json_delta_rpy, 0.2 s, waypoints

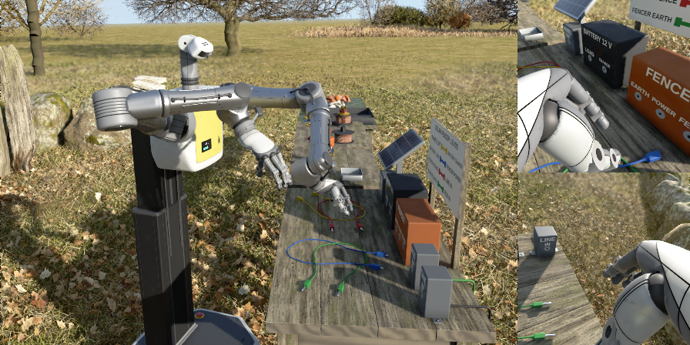R 502 -342 375, 13 21 -97, 84 -54 0, 104, tips 9 -10 133, 25 112 135, 7 113 135, -11 113 131. L 655 -4 167, 57 -2 -82, -4 -100 -1, 16, tips 15 -28 135, 16 -73 136, 7 -47 80, -11 -43 72. Base. Camera 974 -1635 812, -36 89 -29, 93 37 -2

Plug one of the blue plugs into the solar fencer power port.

{"right": {"position": {"x": -0.3, "y": -0.6, "z": 0.4}}, "left": {"position": {"x": 34.8, "y": 9.0, "z": -36.0}, "rotation": {"roll": -0.2, "pitch": -0.3, "yaw": -0.3}, "thumb": {"thumb_x": -0.1, "thumb_y": 0.5, "thumb_z": 0.1}, "index": {"index_x": -0.3, "index_y": -0.3, "index_z": 0.0}, "middle": {"middle_x": -0.6, "middle_y": 0.3, "middle_z": 0.3}, "ring": {"ring_x": 0.0, "ring_y": -0.5, "ring_z": -0.6}}}
